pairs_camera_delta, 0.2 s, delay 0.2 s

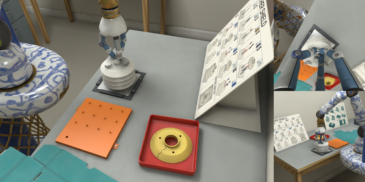R -72 -131 883, 6 72 69, 97 12 -22, 11, tips 0 -15 147, 8 4 147, -11 13 146. Base. Camera 614, -6 -72 -69

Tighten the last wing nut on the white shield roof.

position x=-2 y=+1 z=-1 rotation rx=+3.2 ry=+37.7 rz=+35.7 grip=-11 thumb thumb_x=+0 thumb_y=+13 thumb_z=-5 index index_x=-9 index_y=-6 index_z=-7 middle middle_x=+3 middle_y=-12 middle_z=-3 | base forward=+0 left=+0 turn_left=+0.0
